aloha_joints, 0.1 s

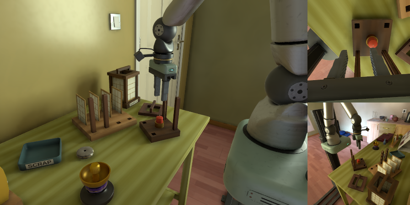R joints -18 12 -17 129 5 40 -61, 411 15 186, 1 0 -100, 85 -53 0, 40. Torso joints 524. Base. Camera 122 605 442, 43 -81 -40, -87 -49 4
[-0.316, 0.203, -0.300, 2.248, 0.092, 0.697, -1.064, 0.36, 0.524, 0.000, 0.000, 0.000]

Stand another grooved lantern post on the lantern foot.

[-0.346, 0.277, -0.257, 2.098, 0.099, 0.773, -1.049, 0.36, 0.524, 0.000, 0.000, 0.000]
